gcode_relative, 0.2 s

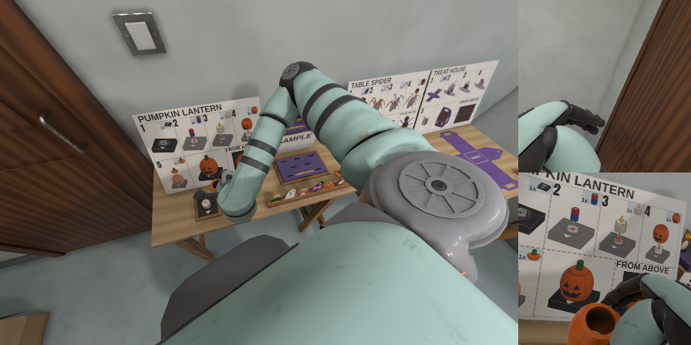R 370 -80 131, 35 38 -86, 74 -67 0, 51, tips 12 7 105, 17 70 105, 3 71 105. L 333 321 615, 92 -8 -39, -9 -100 0, 81, tips 13 10 103, 18 -89 104, 3 -89 105. Base. Head -32 54. Camera 83 -37 630, 44 -31 -84, -53 -85 3

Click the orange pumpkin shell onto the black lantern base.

T1 G91 G1 X2.5 Y13.2 Z-2.3 A-0.2 B0.4 C-8.6 S35.9
T2 G91 G1 X-0.1 Y-0.7 Z0.2
